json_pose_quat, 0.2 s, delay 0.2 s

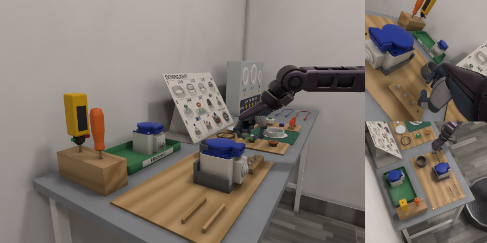R 547 -156 78, -1 -1 -100, 84 54 -1, 8, tips 14 24 90, 15 54 91, 5 36 62, -8 33 55, -18 33 50. Base. Camera 131 372 283, 80 -56 -23, -57 -82 0
{"arm": {"position": [0.547, -0.156, 0.078], "rotation": [0.003, -0.479, -0.878, 0.007], "gripper": 0.008, "thumb": [0.014, 0.024, 0.090], "index": [0.015, 0.054, 0.091], "middle": [0.005, 0.036, 0.062], "ring": [-0.008, 0.033, 0.055], "little": [-0.018, 0.033, 0.050]}, "base": [0.000, 0.000, 0.000]}

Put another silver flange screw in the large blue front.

{"arm": {"position": [0.543, -0.183, 0.036], "rotation": [-0.027, -0.522, -0.852, 0.018], "index": [0.015, 0.054, 0.092], "middle": [0.005, 0.036, 0.063]}}
